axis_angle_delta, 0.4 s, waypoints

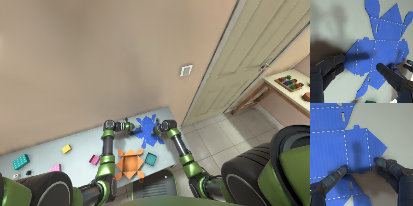R 451 -79 23, 28 -7 -96, 12 -99 11, 58, tips 0 -38 145, 12 38 146, -12 38 146. L 465 103 40, 6 -43 -90, 12 -89 44, 63, tips 0 39 145, 12 -41 147, -12 -42 147. Base. Camera 102 -7 903, 59 -6 -81, -11 -99 0

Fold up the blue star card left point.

right position: -0.2 -0.2 -1.1; rotation: -0.96 0.27 -0.03 1.8; gripper: 7.1; thumb: 0.0 -1.3 0.1; index: 0.0 0.0 0.0; middle: 0.0 0.0 0.0
left position: 0.2 -1.7 2.6; rotation: 0.99 0.14 -0.01 6.2; gripper: 5.7; thumb: 0.0 0.0 0.0; index: 0.0 0.6 -0.1; middle: 0.0 0.8 0.0
base: 0.0 0.0 0.0
